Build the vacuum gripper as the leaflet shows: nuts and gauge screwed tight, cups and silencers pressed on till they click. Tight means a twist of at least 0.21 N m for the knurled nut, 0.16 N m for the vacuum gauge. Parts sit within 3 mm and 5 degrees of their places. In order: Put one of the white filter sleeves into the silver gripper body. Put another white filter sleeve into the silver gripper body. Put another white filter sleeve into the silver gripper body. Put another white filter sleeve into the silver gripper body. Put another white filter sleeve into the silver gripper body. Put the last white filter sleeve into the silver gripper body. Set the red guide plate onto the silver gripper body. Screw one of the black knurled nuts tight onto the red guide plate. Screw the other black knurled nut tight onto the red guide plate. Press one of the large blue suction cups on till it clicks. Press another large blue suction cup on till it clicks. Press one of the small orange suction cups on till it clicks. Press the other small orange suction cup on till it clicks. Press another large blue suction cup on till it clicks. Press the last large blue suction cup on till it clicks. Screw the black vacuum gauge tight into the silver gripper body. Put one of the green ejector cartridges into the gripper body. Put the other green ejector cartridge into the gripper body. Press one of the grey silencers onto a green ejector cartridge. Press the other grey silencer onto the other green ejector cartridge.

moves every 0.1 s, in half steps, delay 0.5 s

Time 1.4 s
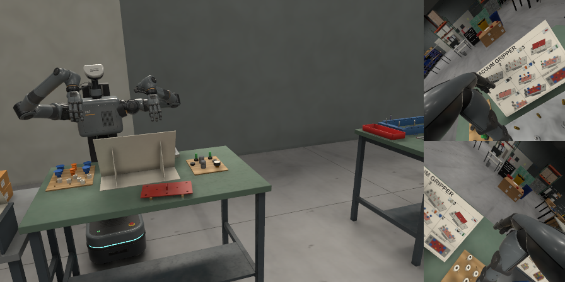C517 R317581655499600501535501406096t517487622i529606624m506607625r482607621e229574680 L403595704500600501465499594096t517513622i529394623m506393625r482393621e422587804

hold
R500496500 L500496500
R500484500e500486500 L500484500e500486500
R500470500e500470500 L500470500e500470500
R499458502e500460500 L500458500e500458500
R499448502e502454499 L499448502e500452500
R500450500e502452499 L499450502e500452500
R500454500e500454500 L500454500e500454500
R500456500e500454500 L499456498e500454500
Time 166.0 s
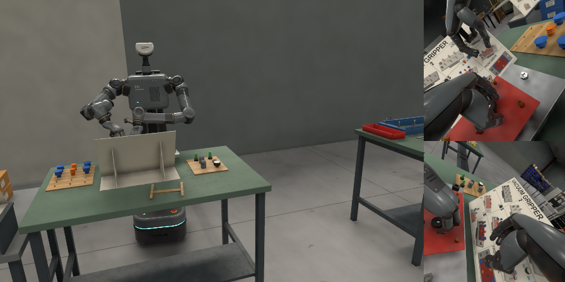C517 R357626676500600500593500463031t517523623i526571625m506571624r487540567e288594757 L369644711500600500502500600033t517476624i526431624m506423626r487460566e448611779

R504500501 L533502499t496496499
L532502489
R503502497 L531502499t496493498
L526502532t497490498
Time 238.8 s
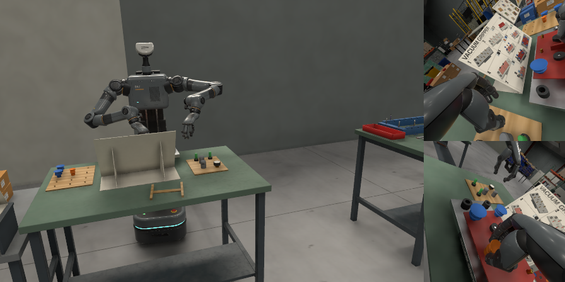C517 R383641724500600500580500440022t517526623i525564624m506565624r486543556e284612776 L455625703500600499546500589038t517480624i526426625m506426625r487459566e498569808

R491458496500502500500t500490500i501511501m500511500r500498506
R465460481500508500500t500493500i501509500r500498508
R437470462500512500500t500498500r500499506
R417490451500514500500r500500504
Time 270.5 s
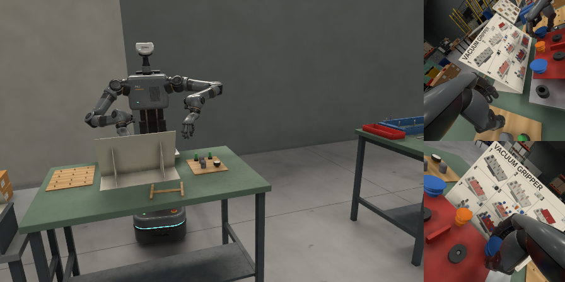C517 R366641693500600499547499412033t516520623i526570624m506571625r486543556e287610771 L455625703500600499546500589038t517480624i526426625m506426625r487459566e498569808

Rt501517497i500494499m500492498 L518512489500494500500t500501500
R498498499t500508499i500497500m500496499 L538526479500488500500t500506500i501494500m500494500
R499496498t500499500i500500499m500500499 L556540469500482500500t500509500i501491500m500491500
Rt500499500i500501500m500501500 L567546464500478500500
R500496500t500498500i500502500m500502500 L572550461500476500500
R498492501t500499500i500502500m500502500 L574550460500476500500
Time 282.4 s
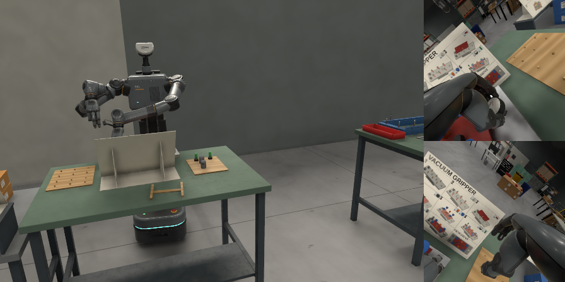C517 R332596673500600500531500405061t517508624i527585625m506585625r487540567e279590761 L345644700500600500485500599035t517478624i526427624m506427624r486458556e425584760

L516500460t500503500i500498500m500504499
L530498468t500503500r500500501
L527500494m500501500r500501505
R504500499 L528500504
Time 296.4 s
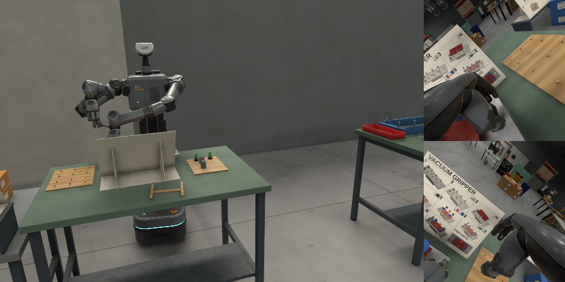C517 R332596673500600500531500405061t517508624i527585625m506585625r487540567e279590761 L341645696500600500485500599042t517483624i526424624m506425624r487460567e419586761

R508500500 L539502505
L528500533t491492499
L505500538t495491499
L478504504t500498500
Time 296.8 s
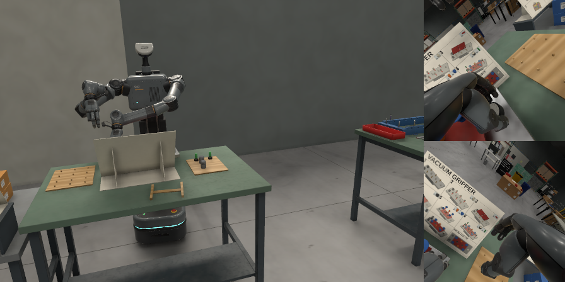C517 R331596673500600501531500405061t517508624i527585625m506585625r487540567e279590761 L344645697499600500486500599046t524486624i526424624m506424624r487460567e424585760

R494498502 L464502483t503501500i500502500
L475500486i500503500
L491500496i500501500
R500500500
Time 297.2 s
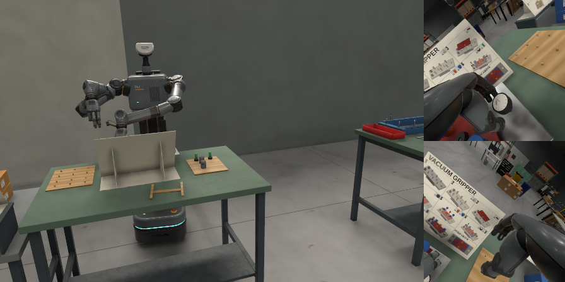C517 R333596672500600501531501405061t517508624i527585625m506585625r487540567e279590760 L349645701500600499485501599043t514482623i526422624m506424624r487460567e431587760

hold
hold
R502500499 L500500500t500498500i500501500m500502500
Lt500493500i499507500m500507500
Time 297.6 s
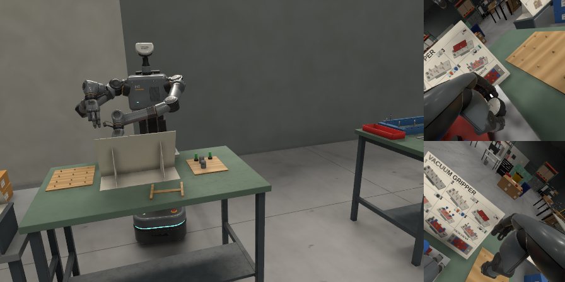C517 R332596673500600501531500405061t517508624i527585625m506585625r487540567e279590760 L345646699500600500485500599043t516483623i526424624m506424624r487460567e425586761

Lt500498500i500500501m500501500
Lt501491499i500503500m500502499r500500498
Lt502482496i500506498m500506497r500500497
Lt503474493i499511497m500511496
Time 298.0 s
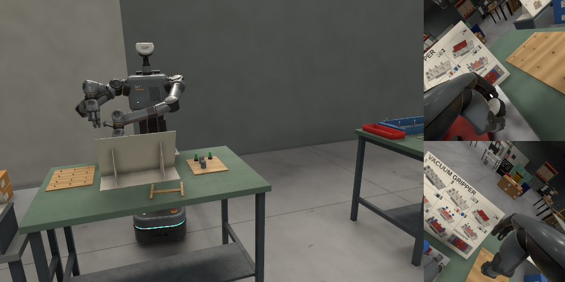C517 R332596673500600500531500405061t517508624i527585625m506585625r487540567e279590761 L345646699500600500485500599043t517483623i526424624m506424624r487460567e425586761

L499498498500502500500m500510497r500500497
R500500500 L501498498500516500500t503474493i499511498m500512497r500500497e515490496
L501498498500530500500r500500497
L499498498500538500500t502474493r500500497
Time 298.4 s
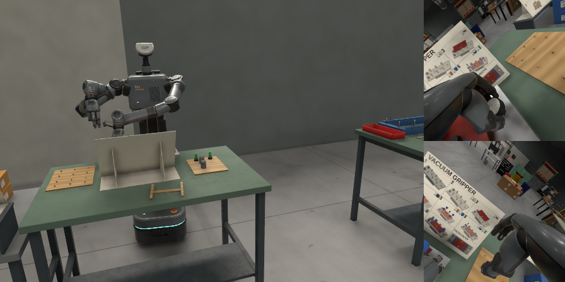C517 R332596673500600501531500405061t517508624i527585625m506585625r487540567e279590761 L345646699500600500485500599038t517480623i526427625m506427624r487460566e425586760

L499498498500542500500t500474493r500500497
L499498498498542501500
L499498496498540501500t498474493r500499497
L497498497500532500500e518486497
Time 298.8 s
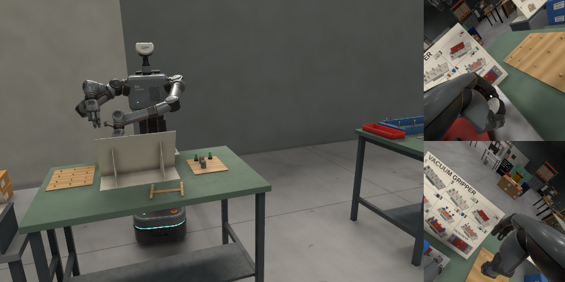C517 R332596673500600500531500405061t517508624i527585625m506585625r487540567e279590761 L345646699500600500493500600034t518479623i526429624m506428624r487460562e426586760

L499498496500522500500
L497498497498516501500t496474492r500499499
L499500498500496500500
Lt493474492r500499499
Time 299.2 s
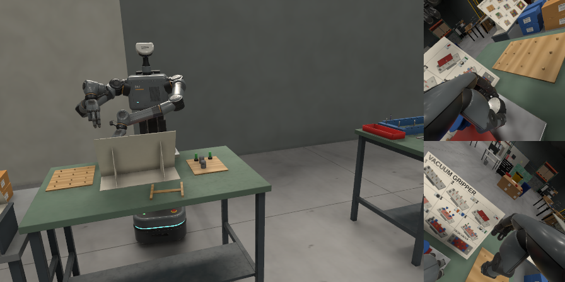C517 R333596673500600500531500405061t517508624i527585625m506585625r487540567e279590761 L345646699500600500522500598034t520479623i526428624m506429624r487460559e433584760

hold
L499500498
L499500498500504500500
Lt496482495i500508498m500507498
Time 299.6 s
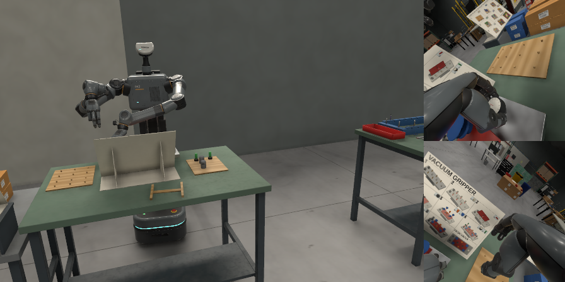C517 R333596673500600500531500405061t517508624i527585625m506585625r487540567e279590761 L345646699500600500534500594033t522479623i526429624m506430624r487458557e436582759

Lt498495499i500502499m500502499
L499498498t500501500i500499500m500499500
Lt500501500i500498500
L500496500t500501500i500498500m500498500
L500496500t499501500i500497500m500497500
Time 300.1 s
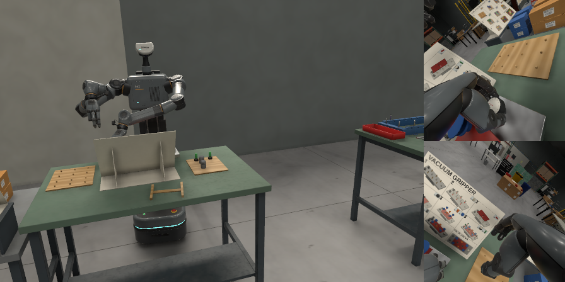C517 R332596673500600500531500405061t517508624i527585625m506585625r487540567e279590761 L345646699500600501530499595033t520478623i526429624m506429624r486458556e435583759

L500490500t499506500i501494500m500493500r500501502
L500474500t497507500r500501505
L504456501t497505500r500502508
L522442504t498501500m500498501
L543438506t499499500r500501505e549466498
